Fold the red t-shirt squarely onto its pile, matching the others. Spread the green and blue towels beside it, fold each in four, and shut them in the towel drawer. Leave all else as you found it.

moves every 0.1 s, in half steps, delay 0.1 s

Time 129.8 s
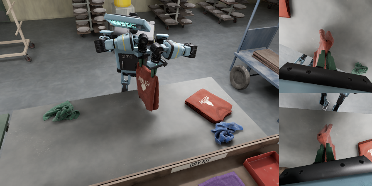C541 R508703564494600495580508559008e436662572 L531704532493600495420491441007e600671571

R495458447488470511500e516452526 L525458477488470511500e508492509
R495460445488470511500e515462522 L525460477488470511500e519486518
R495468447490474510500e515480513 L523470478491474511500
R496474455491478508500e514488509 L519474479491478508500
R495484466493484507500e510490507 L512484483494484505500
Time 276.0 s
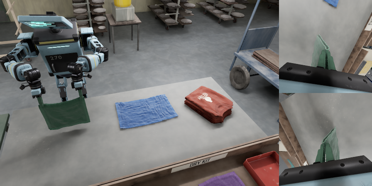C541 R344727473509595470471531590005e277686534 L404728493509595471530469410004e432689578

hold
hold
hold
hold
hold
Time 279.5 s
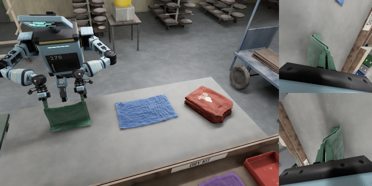C541 R339754489516585450474552581005e257698534 L400755508516585451526448419004e447702588

R490534539493500498500 L489536538492500497500
R490536539493500498500 L489538538492500497500
R489536538493500498500 L489536538492500497500
R489536538494500497500 L489534538493500498500
R490536539493500496500 L489536538493500498500
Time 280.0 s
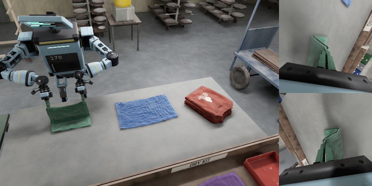C541 R337763498518582445475557578005e252704535 L397764518517582445525442422004e450708592

R489536538492500497500 L489536538492500497500
R487536539493500498500 L489536538493500496500
R490536539494500500500e491520505 L489534538494500497500
R489536541496500498500e494520505 L489536538496500498500
R490536539496500498500e493524507 L490536539496500498500
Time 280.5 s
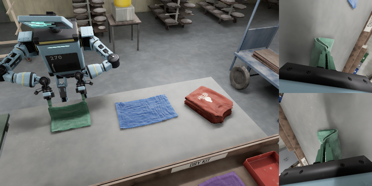C541 R334772509519578440476563574005e249711537 L394774529519578441524438426004e451715596

R487538539496500498500e494528508 L490536539493500498500
R487534539496500498500 L489536538
R489536541496500498500 L489536538496500498500
R490536539496500498500 L487534539496500498500e494524505
R489536541496500498500 L487534539496500498500e494524505
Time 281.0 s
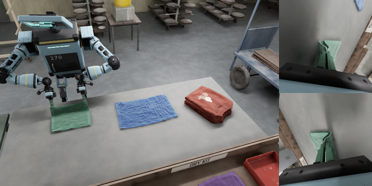C541 R330782520520575437477566572005e247719540 L391784539520575437523434428004e451723599

R487534542496500498500 L489536541494500497500e494528508
R489532541496500498500 L489534541494500497500
R489532541496500498500 L487532539494500500500
R490530536494500500500 L489528535494500500500
R492526532496500498500 L492526532496500498500
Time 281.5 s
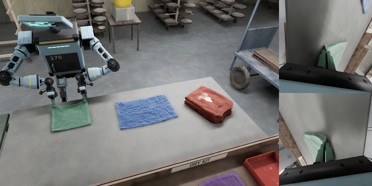C541 R327791531521572434478569569005e247728543 L388793550521572434522431432004e449731602

R494516522e503512506 L494516522497500497500
R494510514497500500500 L497510514
R498504507 L498506507
hold
hold
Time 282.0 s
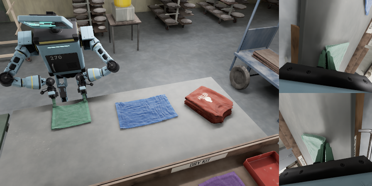C541 R326794534522570432478571567005e248730544 L387795554522571433522430432004e448733603

L501498499497500500500
hold
L500500500
L500500500500500500509
hold
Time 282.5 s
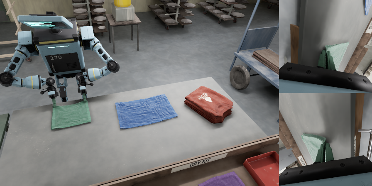C541 R326794534521571432478571567005e248730544 L387795554522571433522429433005e448734603

R500500500500500500505 L500498500500500500510
R500498500 L500498500500500500505
R499496501500500500512 L501496501500500500505
R493492501 L504494504
R484492498501500499506 L511492509500500500511
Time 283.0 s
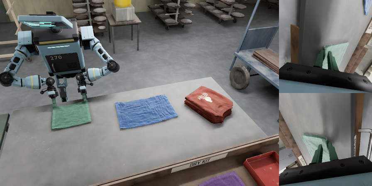C541 R326793535521571433478571567020e247729544 L387795554522571433522429433015e449733603

R465490492503500500500 L532490517503500500500
R451488489504500502507 L547486521504500502513e541468532
R462476489511500506500 L536476512511500503500
R483464488518500508506 L517464501520500506505
R499452482522500506500e492442483 L509452486524500508500
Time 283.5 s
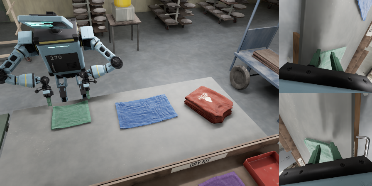C541 R317787532519577439476564573039e237721544 L396789557520577439524436427038e457725608

R505448476524500508505 L506448480524500508506
R508444473524500508500 L508446476524500508500
R509446472524500508500 L508448473524500508500
R512450469525500509500 L507450466524498508500
R515456467525500509503 L504454463527500508503
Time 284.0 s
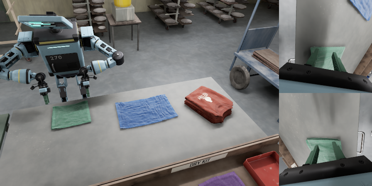C541 R320772524513591460472542586047e238706540 L398773549513591460528458414047e460712605

R521460464525500509500 L501458458527500508500e488458470
R525462463525500509500 L497462453525500509500e481464465
R529466461524500508500 L494466450524500508500
R532470461522500506500 L493470452524500508500
R529476464520502506500 L493476455521500508500
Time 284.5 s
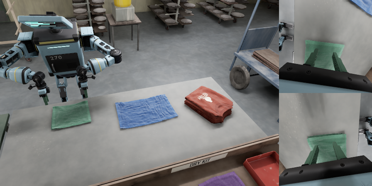C541 R327763515507598480470521593047e248699536 L397764538506598480530479407047e454703596

R526482470517502506503 L494480459517500506503
R519488479513500505500 L495488472511500503500
R512492486 L496492481507500502500
R504496493501500501500
hold
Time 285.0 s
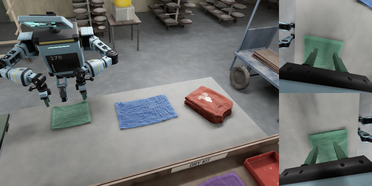C541 R331760510503599490469510595050e255698534 L395761531503600491531490405050e449702590

hold
hold
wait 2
B500501499
B500503497
B501507493
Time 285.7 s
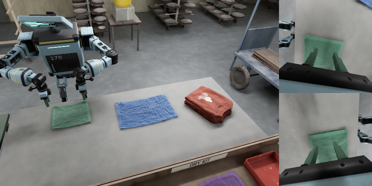C541 R331760510503599490470510595050e256698534 L395761531503599490530490405050e449702590

B502511489
B503515486
B503519483
B503522479
B504525476
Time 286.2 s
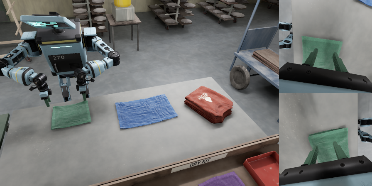C541 R332760511502599490476510596050e258698540 L398761528503599490525490404050e455702584

B505527474
B505530471
B505532469
B506534467
B507536466
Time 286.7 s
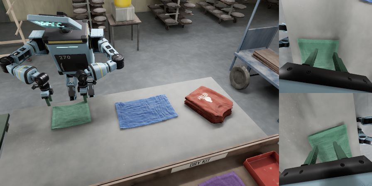C541 R335759513501599490487511599050e264698550 L401761522501599490513490401050e465702571

B507537465
B507537464
B506537464
B506538464
B507538464
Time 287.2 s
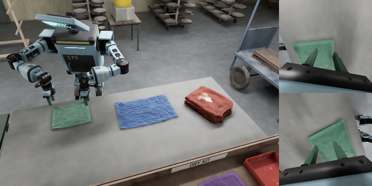C541 R338759514500599489500511599050e273698561 L405761514500599490500490401050e475702554

B507536465
B506535466
B506534467
B506532469
B505530471
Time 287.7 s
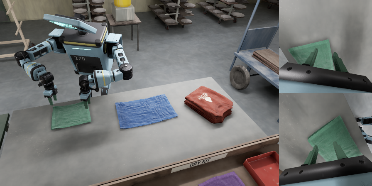C541 R341759515498599490514511598050e283698569 L408761506499599490486490402050e481702537

B504527474
B504525476
B504521480
B503518483
B502515486
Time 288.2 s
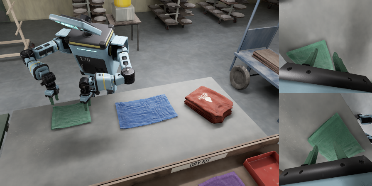C541 R343759515497599490522510597050e290698575 L409761501498599490479490403050e485702525

B502511489
B501507493
hold
hold
R501502504500504500500 L494502500500504500500
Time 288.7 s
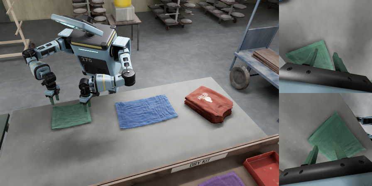C541 R343760516497599490524510597050e291698576 L409761500498599490476490403050e486702522

R504506507501508499500 L490506498500508500500
R508512512501514499500 L482512495501516499500
R511516517501522499500 L472516493503522497500
R513520523503528497500 L463520493503528497500
R516524526503532497500 L461524493501532499500
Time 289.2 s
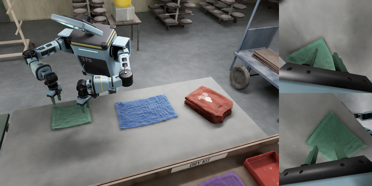C541 R346764520497600492543508590050e291700576 L402765498497600493457492410050e479704521

R518524527503534497500 L459524492501534499500
R519524526503534497500 L459522492501534499500
R519524526503534497500 L459524492503532497500
R518524527503532497500e501510501 L459526492503532497500
R518524527503532497500e501510501 L459524492501534499500
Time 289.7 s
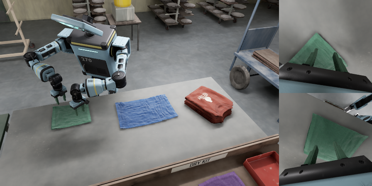C541 R350770527497600495567506574050e292704576 L391771496498600496433495426050e466707521

R518524527502534496500e501514501 L459522492501534499500
R518526527504534496500 L459524492502532496500
R516522526503532497500 L459522492500532497500
R516524526503534497500 L459524492501534499500
R516524526503534497500 L461524490501534499500
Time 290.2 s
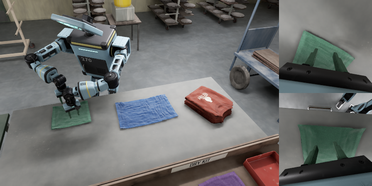C541 R355776534498600498587502549050e293709576 L380778494499600498413498450050e452710523

R518522525503530497500 L464520490501530499500
R514518520503524497500 L469518493501524499500
R509512516501518499500 L479514495501518499500
R505506509501510499500 L487508498501512499500
R503502503
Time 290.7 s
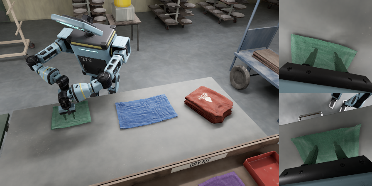C541 R358781539500600500595500530050e293713577 L373782493500600500405500470050e441713526

R500502500500502500500
hold
hold
R500504500 L500502500
R499508501 L499508501
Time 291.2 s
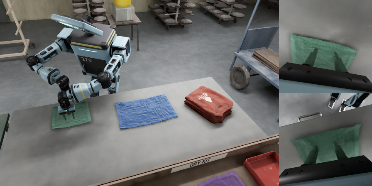C541 R358781539500600500596500530050e293713577 L373782493500600500405500470050e441713527

R497516503 L498516504
R497524503 L498524507
R496532504 L497534508
R497538503e500514503 L497540508
R497544503e503516503 L498542504e493516507
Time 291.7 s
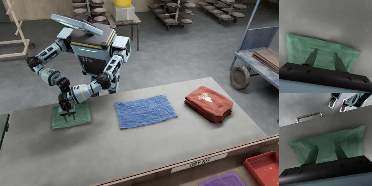C541 R358788540500600500596500530050e293716578 L372790494500600500405500470050e440717528

R500542503e504518502 L501544501e491516508
R500534500 L500534500
R500528500 L499528501
R500518500 L499518501
R500510500500498500497 L500512500500500500497
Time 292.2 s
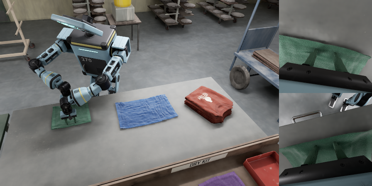C541 R357797540500600500596500529050e295720578 L372798495500600500405500470050e437721530

L500510500
R500506500500500500500 L500508500500500500500
hold
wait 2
R500504500500500500503
hold
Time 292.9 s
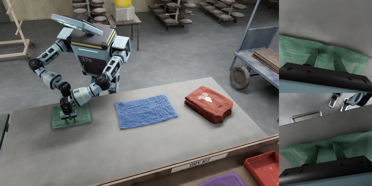C541 R358797540500600500595501530048e295721578 L372798495500600500405500470047e437721530

hold
hold
R499504501501500499494 L500508500500500500497
L500508500500500500497
hold
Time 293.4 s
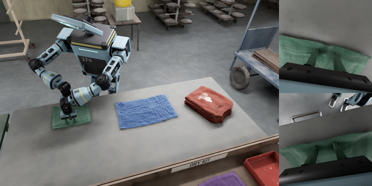C541 R357797540500600500595500530044e295721578 L372798495500600500405500470045e437721530

R500506500
R500506500500500500490 L501508501500500500490
hold
L501508499
hold
R499504501501502499490 L501508499501500499490
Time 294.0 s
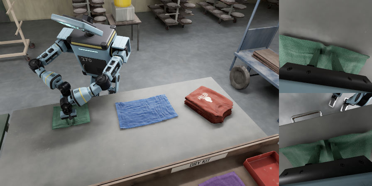C541 R358797540500600499595500530035e295721578 L372798495500600500405500470035e437721530

hold
R500506500501500501500 L501508501500500500497
hold
R500504500500500500490 L503508500500500500490
L501508499501500499490
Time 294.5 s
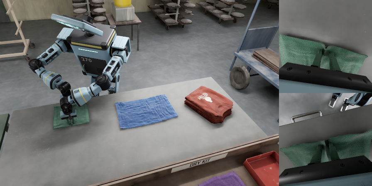C541 R358797540500600500595500530018e295721578 L372798495500600500405500470016e437721530

hold
hold
R499506501503500500492 L503508500500500500493
hold
R499504501500500500500
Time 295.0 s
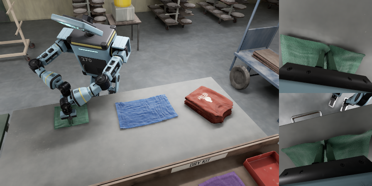C541 R358797540500600500595500530009e295721578 L372798495500600500404500470008e437721530

hold
R499506501
hold
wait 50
R499500501 L501502499
R499492501 L501494499
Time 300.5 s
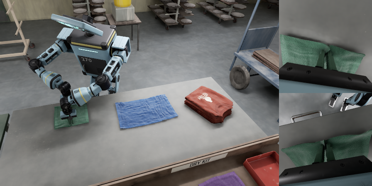C541 R358797540500600499595500530009e294721578 L372798495500600500404500470008e437721530

R499480501 L501482499
R500466500 L501466499500498500500
R500458500 L503456500
R500454500 L501452501
R500450500e493470496 L500450500
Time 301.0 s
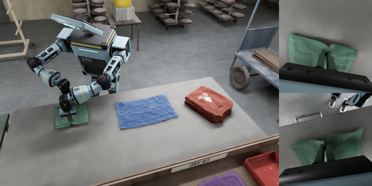C541 R357787540500600500595500530009e293716578 L372788495500600500405500470008e440716527

R500450500e493468496 L499450499
R499450499 L497450500
R499450499 L499450501e504468493
R497452500 L497452500
R496450498 L496450498
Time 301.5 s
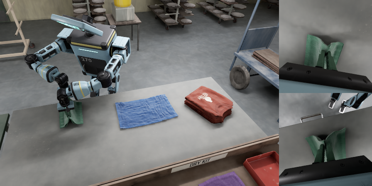C541 R357773540500600499595500530009e291708578 L372774494500600500405500470008e442708525

R493452498 L493452498
R490452498 L492450497
R489452497 L489452497
R489452497 L489452497
R489456497 L489458497
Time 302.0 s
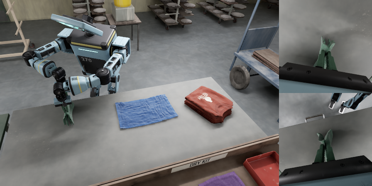C541 R355760539500600500595500530009e289702579 L369761494500600500405500470008e440702525

R490462495 L489464497
R492474497 L492474500
R496486498 L496486498
R499494499 L499494499
R500498500
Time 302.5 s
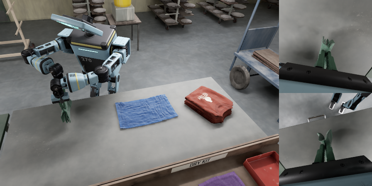C541 R353753539500600500595500530009e288699580 L367754493500600500405500470008e438699526

hold
L500500500
hold
hold
hold
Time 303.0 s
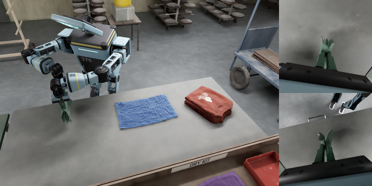C541 R353753539500600500595500530009e288699580 L367754493500600500405500470008e438699526

hold
hold
hold
hold
hold
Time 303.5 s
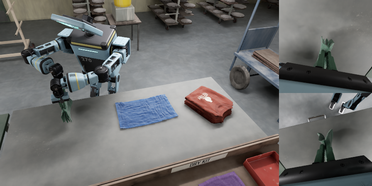C541 R353753539500600500595500530009e288699580 L367754493500600500405500470008e438699526

hold
hold
hold
hold
hold
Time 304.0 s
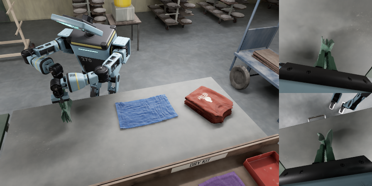C541 R353753539500600500595500530009e288699580 L367754493500600500405500470008e438699526

hold
hold
hold
hold
hold
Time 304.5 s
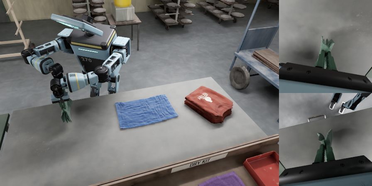C541 R353753539500600500595500530009e288699580 L367754493500600500405500470008e438699526

hold
R494500497 L496500498499498501500
R487500495498500504500e497490503 L487500495498498504500
R475502494497500508500 L475502494498500507500
R466504490497500511500 L466504490497500511500
R457508486497500517500 L457508486494500517500
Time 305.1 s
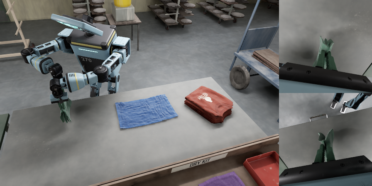C541 R349754538496600498595504530009e287697581 L364755492496600499405496469008e435699527

R454512486494500522500 L455512484491500522500e496508501
R465520489491500525500 L466522488489500527500e522514491
R482526495489500529500 L482528492491500528500e547526483
R504532502491500525500 L503532500494500525500
R521534508494500520500 L520532506492500521500
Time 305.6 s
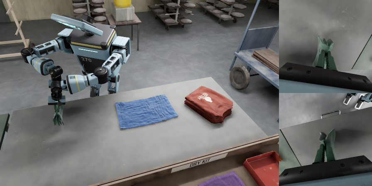C541 R340759535474596491592528529009e290698577 L355760490474596492408473470007e442705525

R529530511495500515500 L529528511494500517500
R536524512495500515500 L535526514495502515500
R539518513497500514500 L539518513497500514500
R543514514497500511500e545504469 L542514513497500511500
R543510514497500508500e546502470 L542510513498500510500
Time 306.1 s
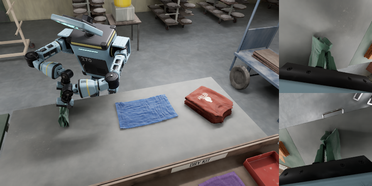C541 R351766538459590487586543528008e301701568 L365767493459590486414457472007e462711522

R543508514497500508500e549494470 L543510514498500510500
R543512514498500510500e556484469 L543510514497500508500
R543512514498500510500e562478469 L542512513497500508500
R541518514497500508500e560482474 L539518513497500508500
R538524511497500508500e557500479 L538524511498500510500
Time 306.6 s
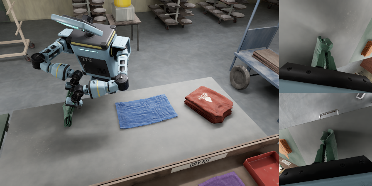C541 R361769541452587485582550526008e317697560 L376770496453587484418450473007e478715523

R535524511497500508500e553514483 L535524511497502511500
R535528514497500508500 L535530511497502508500
R534532512497500508500 L532534511497500508500
R534532510497500508500e557512490 L531530509498500510500
R532532511498500507500e563500491 L532532511497500508500
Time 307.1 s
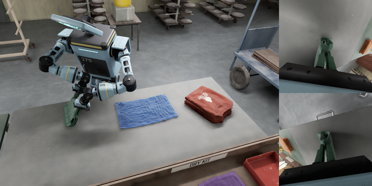C541 R371777544445582482578558525008e332702557 L385778499445582482422442475007e491720527

R534530510498500507500e560508493 L532530508497500508500
R532532511498500507500e554524496 L532532511497500508500
R532530511497500508500 L534530510497500508500
R534530512497500508500 L534532512498500507500
R534530512498498507500 L532530511498500507500
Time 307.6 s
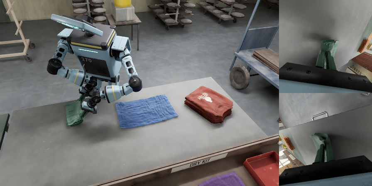C541 R380785547439577480573564523008e347708556 L394786502439577480427436477007e501725533

R531528509498498507500e536536510 L528528509498500507500
R524524508497500506500e531536509 L525524506498500507500
R517516506 L518516505498500504500
R510510505500500503500 L511512503499500501500
L503502500499500501500
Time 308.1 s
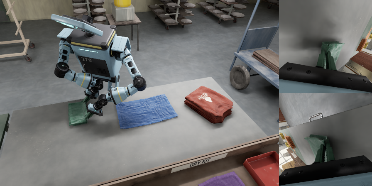C541 R386791549436573479570568522008e355715558 L401793504435573479430432477007e507727537

R501502501
L500500500
hold
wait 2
Re491514503
Re484528507
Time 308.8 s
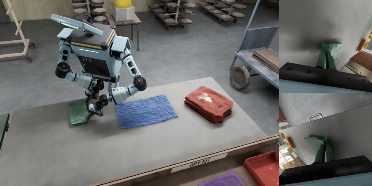C541 R387792549435573479570568523008e355716558 L401793504435573479430432478007e507727537

Re483532508
hold
R503504500499500501500 L503504500
R506504500 L506504500500500503500
R507506502498500504500 L508506503498500504500
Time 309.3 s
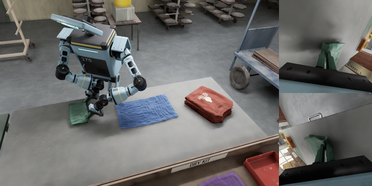C541 R387792549435573479569569522008e353721559 L402794504435573479431431478007e507728537

R507506502 L508508503498500504500
R508508503500500503500 L507508502498500504500
R507508504498500504500 L507508502
R506506503498500504500 L507506502500500503500
R506504500e505512506 L506504503498500504500
